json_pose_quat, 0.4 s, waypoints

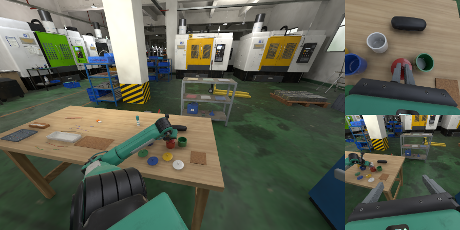R 531 -18 355, 45 81 -37, 89 -44 13, 110. L 431 593 77, 43 40 -81, 68 -74 0, 10. Camera 104 78 566, 49 74 -46, 83 -56 0
{"right": {"position": [0.531, -0.018, 0.355], "rotation": [0.250, -0.680, -0.469, -0.505], "gripper": 0.110}, "left": {"position": [0.431, 0.593, 0.077], "rotation": [0.112, -0.887, -0.345, -0.286], "gripper": 0.010}}

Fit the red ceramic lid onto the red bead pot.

{"left": {"position": [0.430, 0.593, 0.071], "gripper": 0.000}}
